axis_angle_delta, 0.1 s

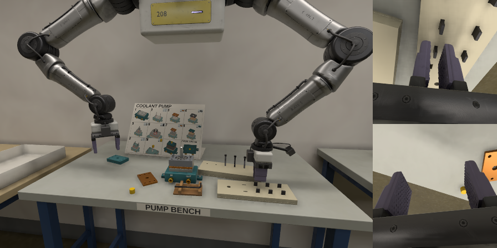R 119 -301 990, 0 0 -100, -57 82 0, 72. L 147 286 914, 0 0 -100, 100 -4 0, 15. Base. Camera 817 111 1240, -97 -13 -21, -13 99 -1

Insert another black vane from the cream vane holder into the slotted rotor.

right position: 0.0 0.0 0.0
left position: 0.3 -0.1 -0.5
base: 0.0 0.0 0.0
